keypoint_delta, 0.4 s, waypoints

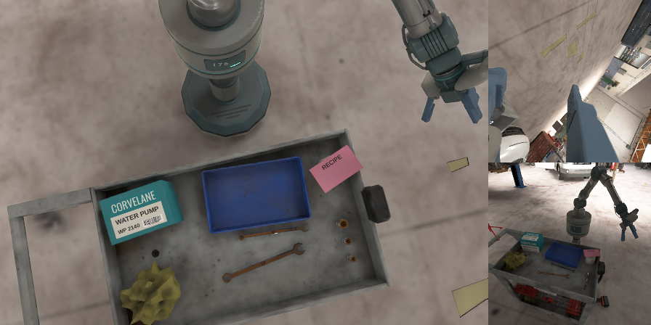R 551 730 201, 68 53 -51, 55 -82 -12, 90. Camera 1953, 0 99 12, 100 0 0

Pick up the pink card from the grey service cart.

R518529443449471430394451398
